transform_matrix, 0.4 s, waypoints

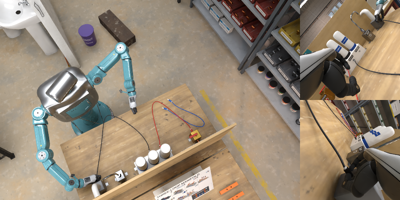R 708 -198 47, 32 19 -93, 17 95 26, 3, tips 19 34 106, 19 60 108, 7 45 62. L 478 339 179, 36 -5 -93, -81 47 -34, 14, tips 18 -27 106, 17 -67 108, 6 -43 74. Base. Camera 1064 106 1897, -32 21 -93, 61 79 -3
right matrix: -0.934 0.168 0.316 0.708 0.237 0.952 0.194 -0.198 -0.268 0.256 -0.929 0.047; gripper: 0.003; thumb: 0.019 0.034 0.106; index: 0.019 0.060 0.108; middle: 0.007 0.045 0.062
left matrix: -0.457 -0.812 0.363 0.478 -0.880 0.473 -0.051 0.339 -0.131 -0.342 -0.930 0.179; gripper: 0.014; thumb: 0.018 -0.027 0.106; index: 0.017 -0.067 0.108; middle: 0.006 -0.043 0.074
base: 0.000 0.000 0.000

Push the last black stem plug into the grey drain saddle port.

right matrix: -0.934 0.168 0.315 0.708 0.237 0.952 0.195 -0.198 -0.267 0.256 -0.929 0.047; gripper: 0.009; thumb: 0.019 0.031 0.107; index: 0.018 0.064 0.108; middle: 0.007 0.044 0.066
left matrix: -0.457 -0.812 0.363 0.478 -0.880 0.473 -0.051 0.339 -0.130 -0.342 -0.930 0.179; thumb: 0.017 -0.026 0.106; middle: 0.006 -0.043 0.073
